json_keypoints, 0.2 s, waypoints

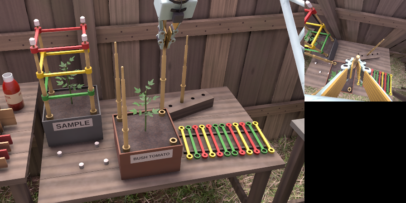R 594 -846 495, 25 -37 -90, -83 -56 0, 11. Base. Camera 289 210 1000, 26 -77 -58, -95 -33 1
{"arm": {"points": [564.7, -802.1, 602.4, 607.5, -837.3, 494.8, 581.5, -854.7, 494.7]}, "base": [0.0, 0.0, 0.000]}

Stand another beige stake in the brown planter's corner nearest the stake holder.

{"arm": {"points": [564.8, -802.2, 592.5, 602.8, -840.5, 484.8, 586.2, -851.6, 484.8]}, "base": [-0.1, 0.0, 0.000]}
